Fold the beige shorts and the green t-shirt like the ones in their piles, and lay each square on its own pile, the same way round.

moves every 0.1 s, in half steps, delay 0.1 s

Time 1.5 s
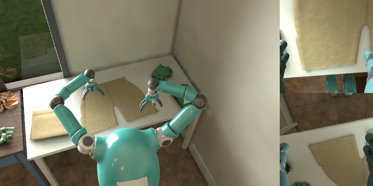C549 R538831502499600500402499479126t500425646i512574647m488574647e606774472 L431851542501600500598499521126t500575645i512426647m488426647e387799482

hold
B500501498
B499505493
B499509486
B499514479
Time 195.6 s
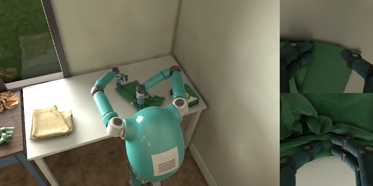C549 R520897549500600500541500409016t500483645i512516646m488516647e586820582 L485892616529590531563457565050t500534645i512467647m488467647e443825529

R474500484
R474500484
R476502484
R480502487t500500501
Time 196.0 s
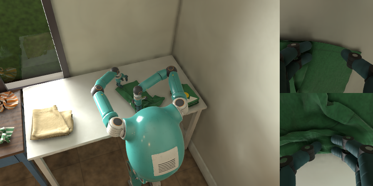C549 R515897546500600500541500409016t500483645i512516646m488516647e579821582 L485892616529591531563457565050t500534645i512467647m488467647e443825529

R483500489
R485500492
R487500494
R491500494
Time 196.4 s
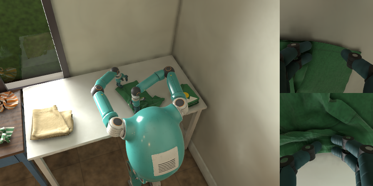C549 R511897544500600500540500409016t500483646i512516646m488516647e574821581 L485892616529590531563457565050t500534645i512467647m488467647e443825529

R493500495
hold
Rt500500499
hold
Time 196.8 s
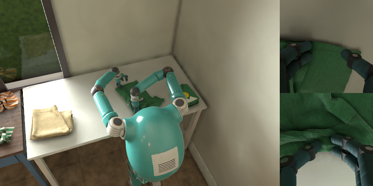C549 R510897543500600500541500409016t500483646i512516646m488516647e572821581 L485892616529590531563457565050t500534645i512467647m488467647e443825529

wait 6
R496500497 L496500499
R494500497 L494500497
R491500494 L492500497
R489500494 L488500496
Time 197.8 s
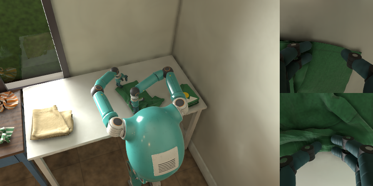C549 R509897542500600500541500409016t500483645i512516646m488516647e571822580 L484892616529590531563457565050t500534645i512467647m488467647e442825529

R487500492 L487500494
R485500490 L485500492
R483500489t500500501 L481500491
R482500489 L479500491
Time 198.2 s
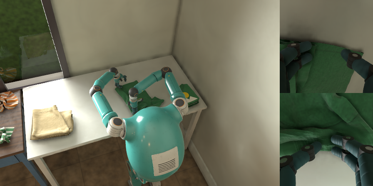C549 R507897540500600500541500409016t500483645i512516646m488516647e568822579 L481891615529590531563457565050t500534645i512467647m488467647e439825527

R482500489 L481500493
R483502489 L483500493
R485502492 L485500494
R489500494 L489500494
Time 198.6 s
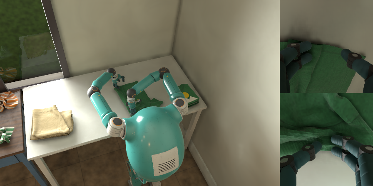C549 R503897538500600500541500409016t500483646i512516646m488516647e564822578 L478891613529590531563457565050t500534645i512467647m488467647e437825526

R491500494t500499500 L490498496
R494500497 L492498497
R496500497
hold
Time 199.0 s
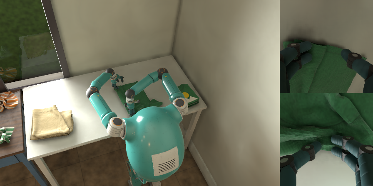C549 R501897537500600500541500409016t500483646i512516646m488516647e562823578 L475891612529590531563457565050t500534645i512467647m488467647e435825525

Rt500500499
hold
Rt500496499i500504500m500504500 Lt500496500i500504500m500504500
R500496500t500491500i500509500m500509500 L500490500500496500500t500495500i500505500m500505500
R500488500 L500480502500492500500t500495500i500505500m500505500
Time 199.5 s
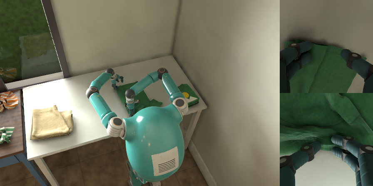C549 R501897537500600500541500409020t500481645i512517646m488518647e562823578 L475891612529590531563457565046t500532645i512468647m488469647e435825524

R502484500 L498472502500490500500t500495500i500505500m500505500
R502484500 L498472500500488500500t500497500i500502500m500502500
R500480500e500480498 L498476500500486500500t500490497i500508498m500507498
R500478500 L500484500498484500500t500497499i500502499m500502499
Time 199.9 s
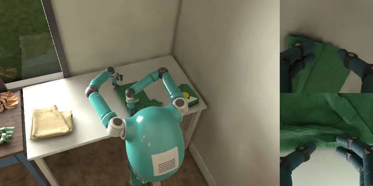C549 R501893537500600500541500409034t500474645i512525646m488525647e562820578 L475885612526590534556457571034t500526645i512474646m488475646e434820524

R502476502 L500486500496480501500t500492498i500506499m500507499
R504476501 L502488500494478501500t500504502i500498501m500498501e512474504
R504474501 L502486500494476501500
R506472503 L502484498494474501500
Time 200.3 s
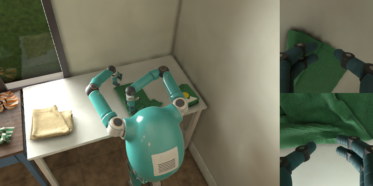C549 R502889537500600500541500409034t500474645i512525646m488525647e563817578 L475882612521592534546460579028t500523645i512477646m488477646e435816524

R509470506 L502484498494470501500
R513472508 L502486498494468501500
R517470511 L505486497494466501500
R522470516 L505486497492464501500
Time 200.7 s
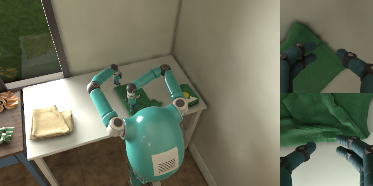C549 R504882539500600500541500409034t500474645i512525646m488525647e567813578 L475879612512594533524465591034t500526646i512475646m488475646e439810525

R527470519 L505488495492464501500
R531472519 L505490495491466503500
R533476521 L507492493491466503500
R535478524 L509492493494466501500
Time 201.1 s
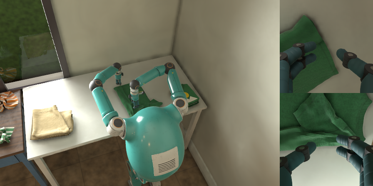C549 R510876543500600500541500409034t500474645i512525646m488525647e573810579 L476877611504595530503470595034t500526646i512475646m488475646e442807526

R535482524 L507494493494470501500
R535484524 L507496493494472501500
R533486521 L507498493494474501500
R531490521 L507498493494476501500
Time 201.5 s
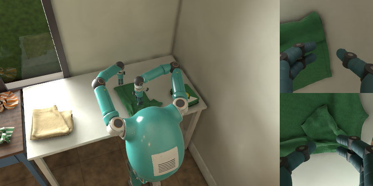C549 R517872548500600500540500409034t500474645i512525646m488525647e583808580 L478876609497597526481474595034t500526646i512475646m488475646e447805528

R527492519 L509498493496480501500
R526494516 L507498495498484500500
R522494516 L507500495496486499500
R520496513e525490496 L505500495496488499500
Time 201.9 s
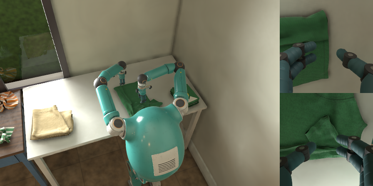C549 R523871552500600500541500409034t500474645i512525646m488525647e591807580 L479875608494597522467477592034t500526646i512475646m488475646e450804529

R518498511 L505500495498490502500
R515498510 L503500496498490502500
L502502498
hold
